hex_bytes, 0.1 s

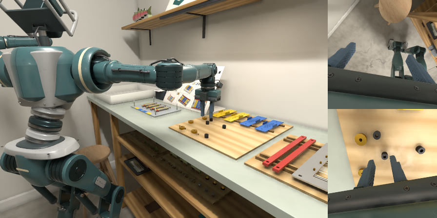R 197 271 828, 0 100 0, 77 0 -64, 33. L -738 92 1212, 0 100 0, 96 0 -29, 110. Base. Camera 327, -1 28 96, 100 3 0

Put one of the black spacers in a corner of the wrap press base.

80181081B800800800B38800800800800800800000800800800
